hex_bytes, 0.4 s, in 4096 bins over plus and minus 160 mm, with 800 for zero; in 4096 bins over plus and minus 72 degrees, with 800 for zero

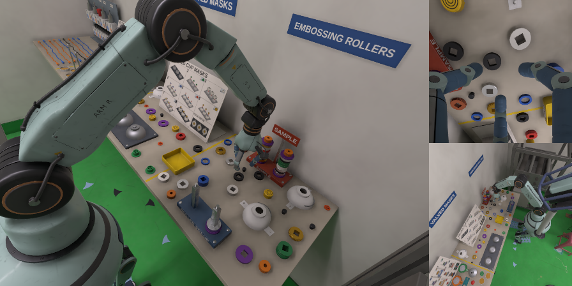R 170 557 560, 0 100 0, -100 0 8, 54, tips 0 -35 147, 30 18 147, -30 18 147. Base. Camera 678, 7 65 76, 99 -11 0

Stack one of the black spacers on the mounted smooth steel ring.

7217B5B798058077399E0800800800800800800800800800800800800
